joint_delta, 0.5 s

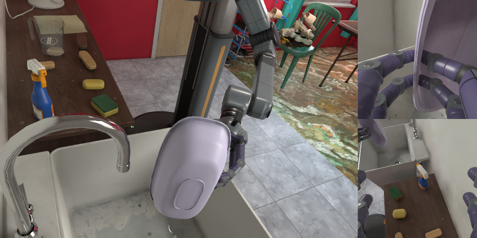R joints 49 28 -26 115 84 -88 77, 620 24 516, 14 78 -61, 98 -21 -5, 151, tips 22 -87 176, 22 87 176, -22 87 176, -22 -87 176. L joints -43 9 56 107 -143 11 -83, 337 788 192, 64 72 -25, 76 -64 9, 0, tips 22 8 174, 22 -8 175, -22 -8 175, -22 8 174. Torso joints 765. Camera 672 1078 699, -43 -64 -64, -89 42 18

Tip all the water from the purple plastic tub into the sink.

L535519559533560742574500t500481489i500530483m500530482r500473485
